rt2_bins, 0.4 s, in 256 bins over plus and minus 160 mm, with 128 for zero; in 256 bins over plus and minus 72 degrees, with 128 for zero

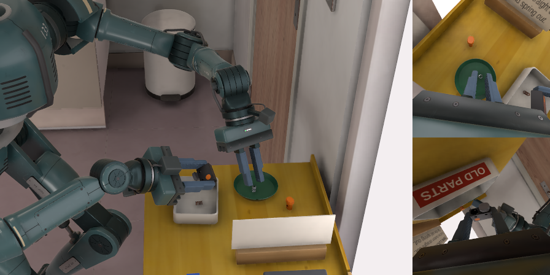R 532 -4 70, 59 74 -33, -66 67 32, 41. L 614 67 38, 40 -31 -86, -60 -80 1, 18. Base. Camera 954 -911 920, -33 73 -60, 91 42 1

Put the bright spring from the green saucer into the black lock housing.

0 134 124 134 149 181 108 183 128 128 119 128 128 128 237 128 128 128
